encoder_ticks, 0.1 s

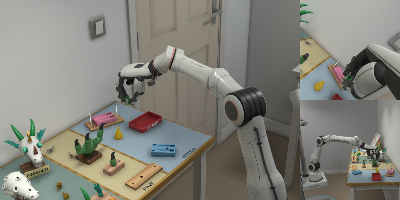R joints 46 19 75 25 47 -66, 651 -456 974, 28 -15 -95, 93 -21 31, 11, tips 23 46 176, 34 79 177, 9 76 178, -15 61 80, -31 59 72. Torso joints 264. Camera 111 1060 1810, 25 -85 -47, -96 -26 -4
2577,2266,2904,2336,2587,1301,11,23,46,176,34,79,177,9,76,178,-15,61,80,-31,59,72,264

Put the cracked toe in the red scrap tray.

2614,2304,2869,2339,2584,1261,0,24,82,161,30,62,170,7,60,169,-15,61,80,-31,59,73,264
